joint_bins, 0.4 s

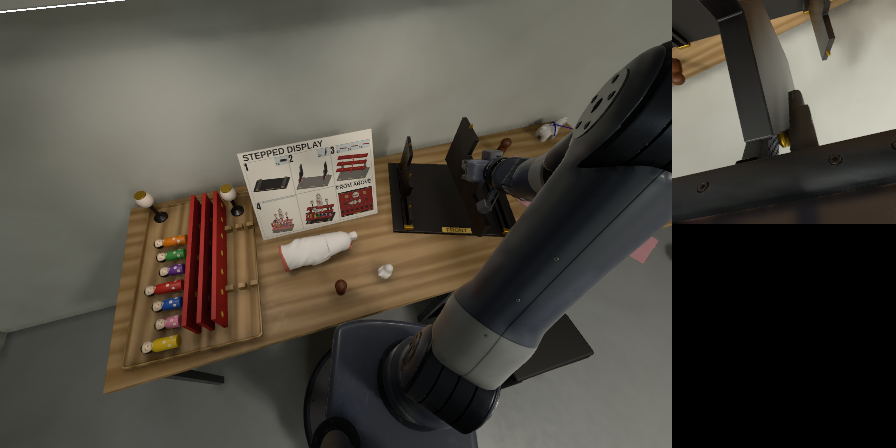R joints 26 33 103 -85 -28 61, 582 -145 293, 79 12 -60, -15 99 0, 12. Torso joints 573. Base. Head 6 57. Camera 11 160 825, 54 6 -84, 10 -99 0

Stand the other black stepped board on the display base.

149 164 74 85 117 164 0 128 128 128 128 128 128
